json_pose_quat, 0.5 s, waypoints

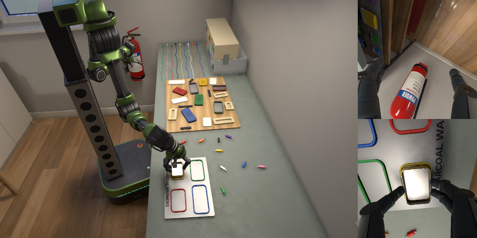R 223 -684 897, -1 1 -100, -94 34 2, 49, tips 0 -33 145, 12 33 146, -12 33 146. L 281 427 866, 33 35 -88, -94 6 -33, 126, tips 0 75 145, 12 -74 147, -12 -74 147. Base. Camera 21 -1331 1813, 25 70 -67, 92 -38 -6
{"right": {"position": [0.223, -0.684, 0.897], "rotation": [0.002, 0.573, -0.820, -0.009], "gripper": 0.049, "thumb": [0.000, -0.033, 0.145], "index": [0.012, 0.033, 0.146], "middle": [-0.012, 0.033, 0.146]}, "left": {"position": [0.281, 0.427, 0.866], "rotation": [0.248, -0.685, 0.685, 0.004], "gripper": 0.126, "thumb": [0.000, 0.075, 0.145], "index": [0.012, -0.074, 0.147], "middle": [-0.012, -0.074, 0.147]}, "base": [0.000, 0.000, 0.000]}

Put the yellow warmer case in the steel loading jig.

{"right": {"position": [0.223, -0.684, 0.892], "rotation": [0.003, 0.573, -0.819, -0.009], "gripper": 0.033, "thumb": [0.000, -0.025, 0.144], "index": [0.012, 0.025, 0.145], "middle": [-0.012, 0.025, 0.145]}, "left": {"position": [0.282, 0.428, 0.865], "rotation": [0.247, -0.685, 0.685, 0.004]}}
